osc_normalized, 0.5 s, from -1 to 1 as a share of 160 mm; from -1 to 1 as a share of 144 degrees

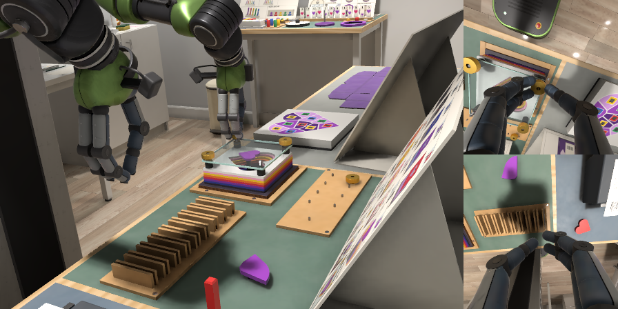R 407 -177 172, 0 0 -100, -1 -100 0, 7, tips 0 -13 145, 12 11 146, -12 11 146. L 342 233 82, 0 -3 -100, -22 97 -3, 14, tips 0 15 144, 12 -16 147, -12 -17 146. Base. Camera 850 -637 414, -48 80 -36, 87 49 -8

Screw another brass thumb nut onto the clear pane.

[0.000, 0.000, 0.000, 0.000, 0.000, 0.000, 0.89, 0.000, 0.000, 0.000, 0.000, 0.000, 0.000, 0.000, 0.000, 0.000, 0.027, -0.013, -0.007, -0.010, 0.016, -0.401, 1.00, 0.000, 0.000, 0.000, 0.000, 0.000, 0.000, 0.000, 0.000, 0.000, 0.000, 0.000, 0.000]
